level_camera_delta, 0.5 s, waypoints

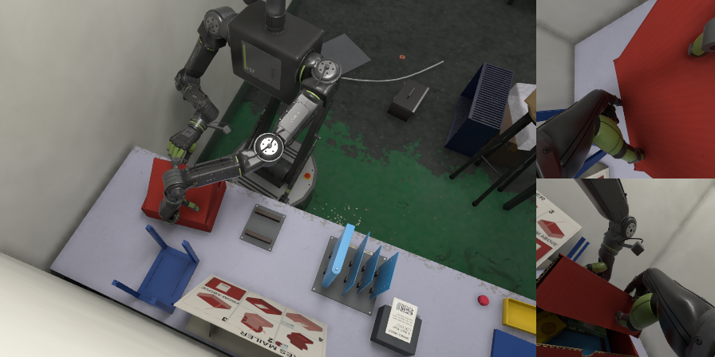R -298 1119 625, -36 68 -63, -33 -73 -60, 20, tips 14 23 124, 15 71 125, 6 44 74, -10 40 66, -22 39 59. L -281 1185 470, 41 91 -7, 91 -39 15, 64, tips 18 6 123, 15 -103 124, 7 -43 74, -10 -40 66, -22 -39 60. Base. Camera 1280, 1 89 46, 100 -1 0

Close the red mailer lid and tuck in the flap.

R503519508490500505501t502500501i500500500m500500500r500500500l500500500 L500500500500500500503t497503500i500500500m500500500r500500500l500500500 B500500500
